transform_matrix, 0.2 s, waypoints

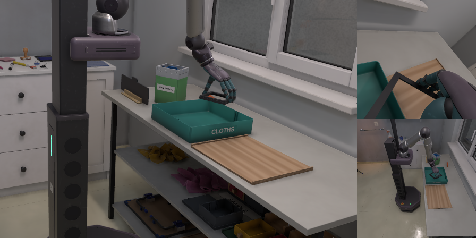R 484 -100 182, 6 8 -100, 63 -77 -2, 96, tips 15 -15 122, 21 105 124, 4 106 125, -12 105 121, -27 98 106. Base. Camera -488 -1629 660, 44 84 -31, 90 -44 7
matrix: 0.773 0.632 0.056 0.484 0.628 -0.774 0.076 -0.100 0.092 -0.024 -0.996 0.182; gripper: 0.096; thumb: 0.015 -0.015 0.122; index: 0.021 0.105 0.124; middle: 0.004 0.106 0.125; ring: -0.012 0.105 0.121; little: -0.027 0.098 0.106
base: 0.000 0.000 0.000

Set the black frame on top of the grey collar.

matrix: 0.629 0.777 0.032 0.483 0.772 -0.629 0.096 -0.033 0.095 -0.036 -0.995 0.192; gripper: 0.091; thumb: 0.015 0.000 0.126; index: 0.021 0.101 0.125; middle: 0.004 0.104 0.126; ring: -0.013 0.103 0.122; little: -0.028 0.101 0.103
base: -0.001 0.000 0.000
